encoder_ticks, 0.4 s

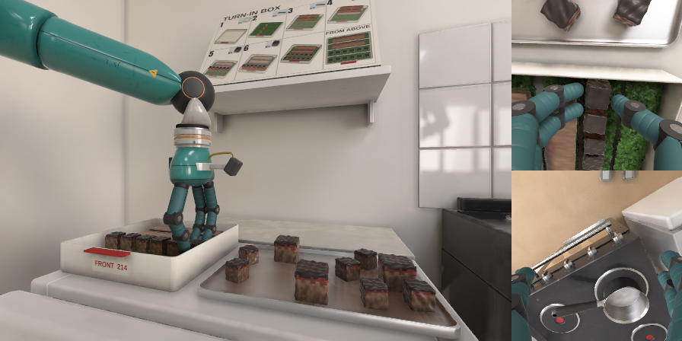R joints 133 76 -61 106 125 -115 -19, 389 -204 1169, 0 0 -100, 0 100 0, 126, tips 0 -75 146, 12 74 147, -12 74 147. L joints 80 115 -65 121 -76 74 -124, 374 431 897, 0 0 -100, -89 -46 0, 28, tips 0 23 145, 12 -22 146, -12 -22 146. Torso joints 406. Base. Head 46 0. Camera 162 65 1007, 70 72 0, 72 -70 0
3562,2917,1356,3251,3474,739,1828,126,0,-75,146,12,74,147,-12,74,147,2959,3356,1309,3427,1184,2885,632,28,0,23,145,12,-22,146,-12,-22,146,406,0,0,2048,2570,2048

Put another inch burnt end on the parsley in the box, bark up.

3562,2918,1357,3251,3474,739,1828,126,0,-75,146,12,74,147,-12,74,147,2967,3359,1320,3425,1195,2902,630,33,0,26,145,12,-25,147,-12,-24,146,406,0,0,2048,2570,2049
